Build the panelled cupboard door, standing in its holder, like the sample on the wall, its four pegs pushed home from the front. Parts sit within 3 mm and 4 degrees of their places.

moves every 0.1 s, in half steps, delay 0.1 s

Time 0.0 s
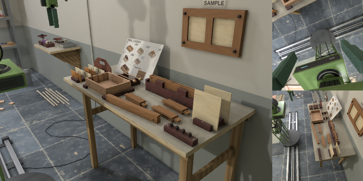C523 R388541566500600500552500414104e325389530

hold
B500499496
B500497484
B500494468
B500491453
B501488442
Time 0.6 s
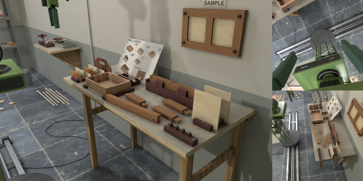C523 R392541560500600500546500411104e327389528

B502487434
B502486429
B502487429
B503488433
B503489440
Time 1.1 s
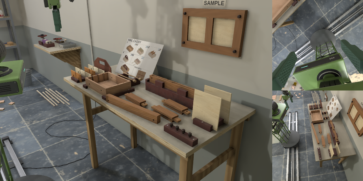C523 R406541531499600500522500403104e334389517

B503491451
B503494466
B502497482
hold
hold
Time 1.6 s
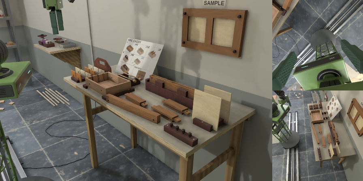C523 R410541515499600500509500400104e337389509

hold
hold
hold
R503496503497496499500
R511496504496490500500
R519504509492480501500
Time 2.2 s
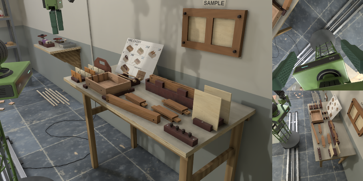C523 R411541515500600499510499401104e337389509

R530518513489474505500
R537532519487470510500
R539542520487468514500
R542550521487468514500
R542552521486468513500
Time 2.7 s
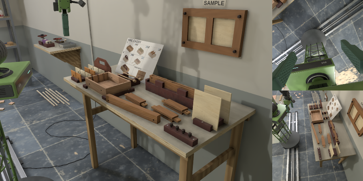C523 R418547519494599489534491406104e355391514

R542552521486466513500
R542552521484466513500
R544554520484466513500
R544556522486466513460
R546558521487466510460
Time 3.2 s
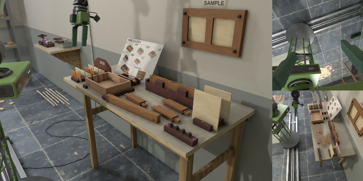C523 R430561525488595472563485423104e384399526

R547556523487466510460
R550558524484466509500
R552560523484466509500
R553562527486466508500
R552562525488466507500
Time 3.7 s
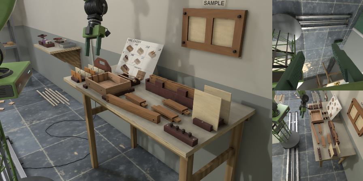C523 R443577531490589456585484449062e409413543

R555562526488464507500
R558564527488464507500
R558566529487464506500
R558568529487464506500
R562568532487464506500
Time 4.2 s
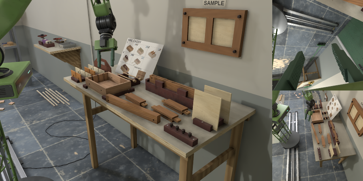C523 R458594538500583444597487481062e428431559

R562570532489464505500
R564572533489464505500
R564574533490462502500
R567576534490462502500
R568576536490462502500
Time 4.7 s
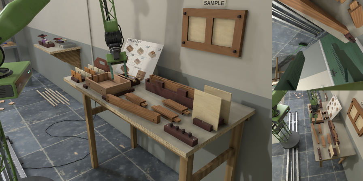C523 R475613547516576438598492516062e443452574

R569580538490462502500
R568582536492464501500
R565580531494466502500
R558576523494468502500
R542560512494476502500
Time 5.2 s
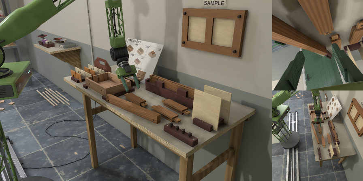C523 R493635556535572440588497548062e455475585

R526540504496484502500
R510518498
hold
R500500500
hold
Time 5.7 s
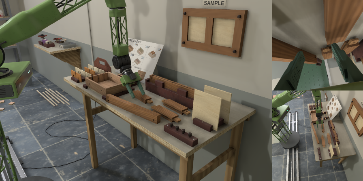C523 R499644558541571443581500559062e461485587

R500498500
R502492504503500501500
R506482508505502502500
R516478521509504505500
R526480535512504508500
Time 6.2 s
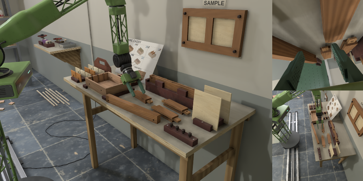C523 R500642559540573444582500558062e460482586

R532496539515504509500
R533512536515504509500
R526522524509504507500
R514520512507502506500
R506512504
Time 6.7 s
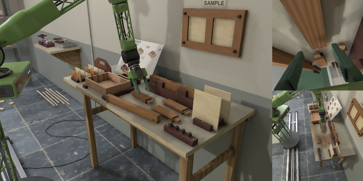C523 R507643568532581451584500555062e460480584

R502504499
hold
hold
R501506497
R502516495
R503528492
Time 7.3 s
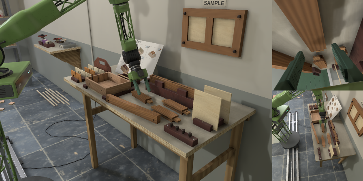C523 R508645568532582452584500555062e461481583

R506534489
R506534489
R505532491
R504522494
R503514497
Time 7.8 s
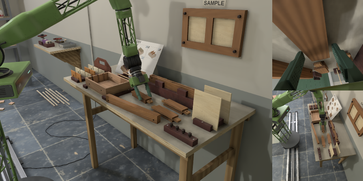C523 R509653565531582452584500555062e465489583

hold
hold
hold
R500500500500500500460
R500502500500500500460
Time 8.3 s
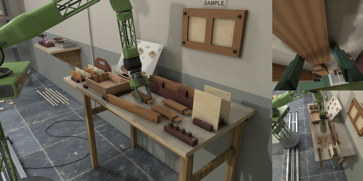C523 R509655564532582452584500555062e466490583

R500500500500500500460
R500500500500500500460
R500500500500500500490
R500500500500500500490
R500500500500500500490
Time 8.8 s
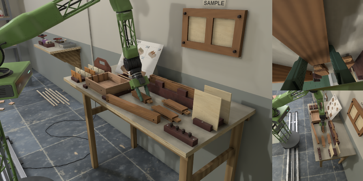C523 R509655564531582452584500555044e466490583

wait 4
R500492500502502499500
R500486500504504500500
R499478503512510502500
R499474507518514501500
R498470510524520500500
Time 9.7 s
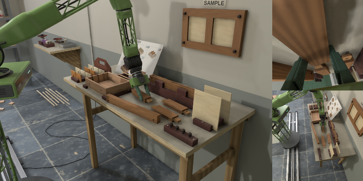C523 R509653565530584454586498552044e465487581

R497472514529524501500
R500474520530524500500
R500476524532522499500
R500476526532522499500
R500476526532524499500
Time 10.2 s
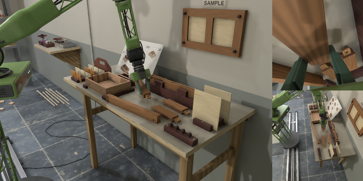C523 R509645569523593471594487531044e463476573

R501476528532524499500
R502474530532524497500
R504474529532524497500
R505474531532522497500
R505474531533522496500
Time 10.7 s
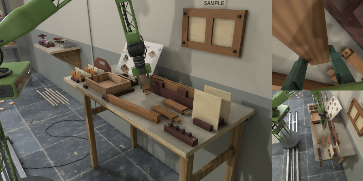C523 R509639577521598494598480504044e461468565

R503474532533522496500
R504474529532522497500
R506472528531522495500
R506472530531522495500
R507470532531524495500
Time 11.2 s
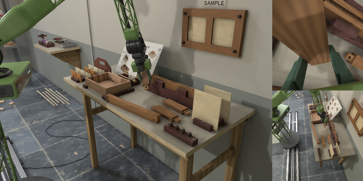C523 R511631585525595518595479478044e459462560

R507470532531524495500
R507468532532524493500
R509468531532522493500
R509468531532522493500
R512466532531524491500
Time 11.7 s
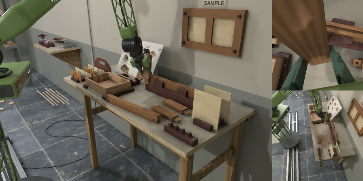C523 R513623594536586537586484452044e457459558

R512466534530524489500
R514468533528522490500
R517470534528522490500
R521478533528522488500
R523488529527522486500
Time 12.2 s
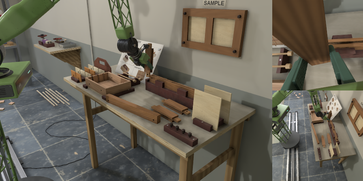C523 R517615602552570549573494432044e456459560

R521496519519518489500
R514500512512512493500
R507500506507506497500
hold
hold
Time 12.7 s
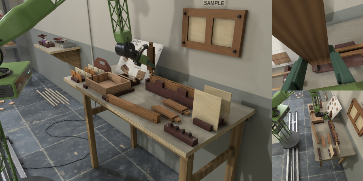C523 R521613607564558551562500422044e458464565

hold
hold
hold
R503500503
R510504509499500498500
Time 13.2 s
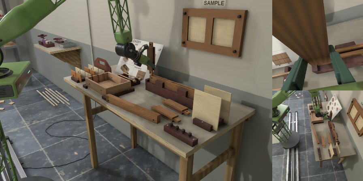C523 R521613607564557551562500422044e458464565

R514508513
R516510513
R512512508
R507518506
R503526503
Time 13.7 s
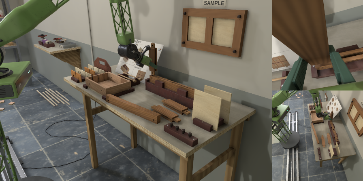C523 R525616610564557551562500422044e459467567

R500530500
R499528498
R500526500
R500520500
R500512500
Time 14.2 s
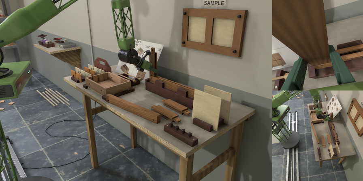C523 R525624610564557551562500422044e463473569

hold
hold
R500506500498502501518
hold
hold
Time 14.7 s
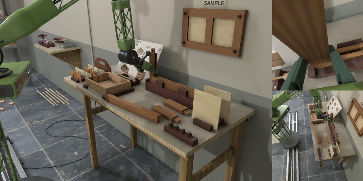C523 R525624610565557550562499421048e464474569

hold
hold
hold
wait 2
R493498494
R481494486
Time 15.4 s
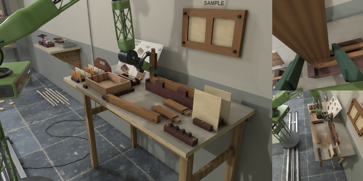C523 R525625610565557550562499421062e464475569

R467492473498498501500
R457492462496494502500
R459496455490490507500
R467502449483484512500
R482508443478480514500
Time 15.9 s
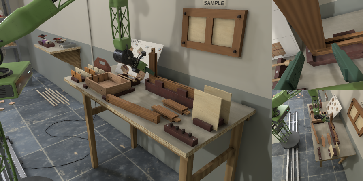C523 R517623602562561550565498424062e463470564

R497514434475476513500
R508518433472476512500
R513518434472476510500
R511516434471476508500
R513516435468476507500
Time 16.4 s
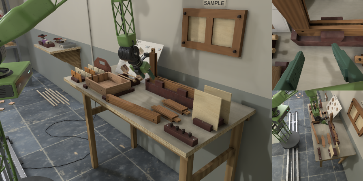C523 R516627586544577545580489440062e464465550

R514516437468476507500
R515514439469476505500
R515514439469478505500
R514514442468478503500
R515514443467478504500
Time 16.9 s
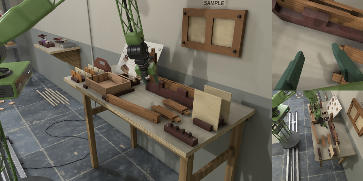C523 R519631568531590530591480464062e466463542

R516514441467480504500
R518512442468480501500
R517512443468480501500
R517510445466478502500
R517510445466478502500
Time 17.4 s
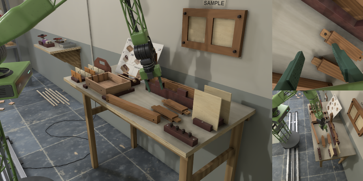C523 R523634553526596508596475490062e467465539

R517510445467480499500
R517508445467482499500
R518508446465480500500
R518510446465480500500
R518510446465480500500
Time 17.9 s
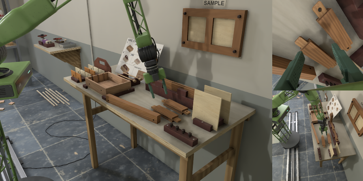C523 R528637538526595483596477516062e470469540

R519508448465480500500
R519508448467480499500
R519508448467482499500
R519510448467482499500
R520514450465480500500
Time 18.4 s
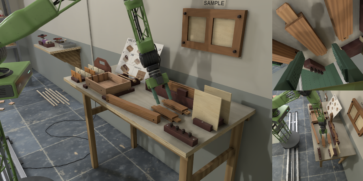C523 R533639523532586460591485540062e474476540

R519518457467480499500
R517518464471482497500
R512518477478486499500
R508514488485490500500
R502508495
